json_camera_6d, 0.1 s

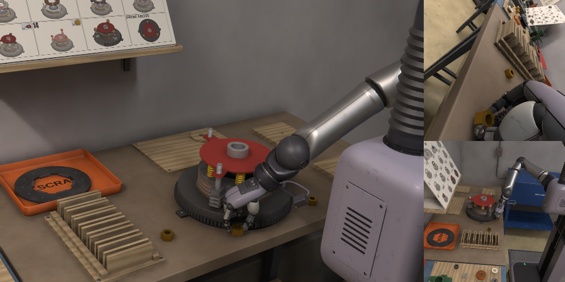R 51 180 1206, -11 84 54, -97 2 -24, 11, tips 13 22 104, 13 53 105, 6 37 53, -8 35 47. Base. Camera 676, 8 -91 -41
{"arm": {"position": [0.051, 0.180, 1.206], "rotation": [0.211, 0.549, -0.809, -0.971, 0.024, -0.237], "gripper": 0.011, "thumb": [0.013, 0.022, 0.104], "index": [0.013, 0.053, 0.105], "middle": [0.006, 0.037, 0.053], "ring": [-0.008, 0.035, 0.047]}, "base": [0.000, 0.000, 0.000]}

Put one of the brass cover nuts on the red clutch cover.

{"arm": {"position": [0.054, 0.150, 1.189], "rotation": [0.212, 0.549, -0.809, -0.971, 0.025, -0.238], "gripper": 0.000, "thumb": [0.014, 0.039, 0.100], "index": [0.016, 0.036, 0.099], "middle": [0.005, 0.037, 0.053], "ring": [-0.008, 0.035, 0.047]}, "base": [0.000, 0.000, 0.000]}
